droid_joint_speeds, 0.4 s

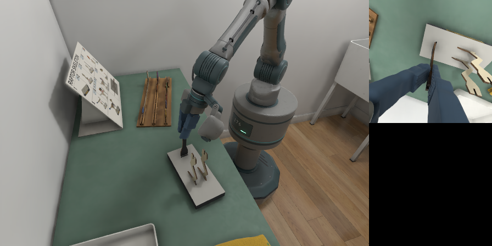R joints -15 23 96 -13 46 31, 635 114 146, 31 -9 -95, 15 99 -5, 3. Torso joints 41. Camera 923 532 649, -43 -61 -66, -82 57 0

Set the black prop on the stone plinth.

[0.00, 0.00, 0.03, -0.01, -0.04, 0.04, 1.00, 0.000]
